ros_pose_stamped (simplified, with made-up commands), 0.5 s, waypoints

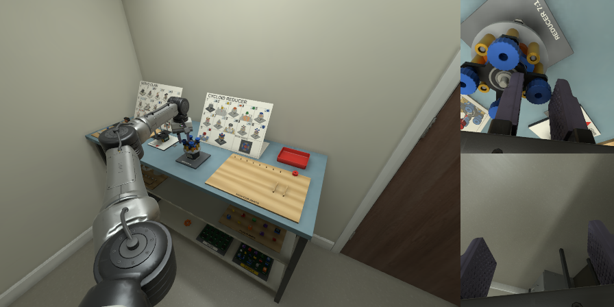R 377 -427 292, 0 0 -100, 0 -100 0, 94. L 20 878 132, 0 0 -100, -98 -18 0, 29. Base. Head 84 35. Camera 169 88 583, 9 82 -57, 99 -10 0
right_pose: {position: {x: 0.3773, y: -0.4268, z: 0.2919}, orientation: {x: -1.000, y: 0.000, z: 0.000, w: 0.000}}
right_gripper: {position: 0.0940}
left_pose: {position: {x: 0.0195, y: 0.8776, z: 0.1320}, orientation: {x: 0.767, y: -0.642, z: 0.001, w: 0.002}}
left_gripper: {position: 0.0288}
base: {forward: 0.0000, left: 0.0000, turn_left: 0.000}
head: {pan: 1.466, tilt: 0.610}

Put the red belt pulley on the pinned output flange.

left_pose: {position: {x: 0.0535, y: 0.8651, z: 0.1521}, orientation: {x: 0.759, y: -0.652, z: 0.001, w: 0.002}}
left_gripper: {position: 0.0388}
base: {forward: -0.0001, left: 0.0000, turn_left: 0.000}
